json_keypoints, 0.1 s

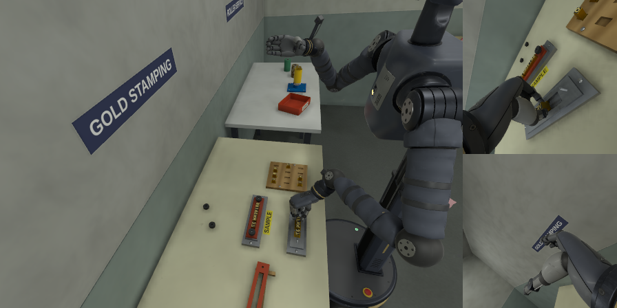R 433 -83 1457, 5 98 17, 98 -9 20, 96, tips 15 -12 123, 21 106 124, 4 106 125, -13 107 122, -28 104 102. L 336 225 891, 1 34 -94, -100 0 -1, 4, tips 15 -32 125, 17 -58 126, 6 -45 63, -10 -43 56, -22 -42 50. Base. Camera 396 820 1726, 23 -73 -65, -97 -23 -9
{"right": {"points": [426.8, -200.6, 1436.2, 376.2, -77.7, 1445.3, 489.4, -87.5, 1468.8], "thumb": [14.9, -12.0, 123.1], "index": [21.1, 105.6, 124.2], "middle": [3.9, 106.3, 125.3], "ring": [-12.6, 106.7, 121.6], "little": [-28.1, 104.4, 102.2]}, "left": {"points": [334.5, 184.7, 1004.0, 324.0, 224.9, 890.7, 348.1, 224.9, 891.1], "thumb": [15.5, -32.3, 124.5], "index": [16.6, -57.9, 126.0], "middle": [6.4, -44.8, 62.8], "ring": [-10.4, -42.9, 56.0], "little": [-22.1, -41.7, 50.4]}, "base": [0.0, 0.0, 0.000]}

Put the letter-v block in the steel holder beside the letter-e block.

{"right": {"points": [427.0, -201.0, 1436.3, 376.4, -78.0, 1445.4, 489.6, -87.9, 1468.9]}, "left": {"points": [334.7, 184.7, 1000.9, 326.1, 224.8, 887.7, 346.1, 224.9, 888.0], "thumb": [17.1, -44.2, 121.3], "index": [17.9, -46.1, 121.7], "middle": [6.4, -45.0, 63.4], "ring": [-10.6, -43.2, 56.0], "little": [-21.5, -41.3, 50.7]}, "base": [0.1, 0.0, 0.000]}
